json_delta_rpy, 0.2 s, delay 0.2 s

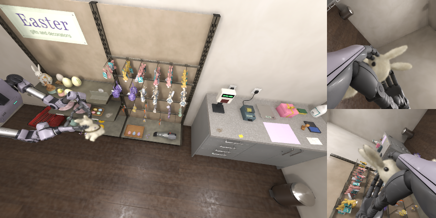R 685 -73 303, 33 94 10, 92 -30 -24, 96, tips 14 -4 124, 30 143 97, 5 154 102, -20 145 96, -44 122 85. L 689 -39 299, -11 -99 9, -96 13 23, 96, tips 15 12 123, 28 -120 114, 5 -127 121, -15 -95 122, -42 -114 94. Base. Camera 1351 -593 1194, 1 60 -80, 100 4 5

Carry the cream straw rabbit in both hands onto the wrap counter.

{"right": {"thumb": {"thumb_x": 0.0, "thumb_y": 1.6, "thumb_z": 0.1}}, "left": {"ring": {"ring_x": 0.1, "ring_y": 1.1, "ring_z": -0.3}}, "base": {"forward": 9.8, "left": -0.1, "turn_left": 0.0}}
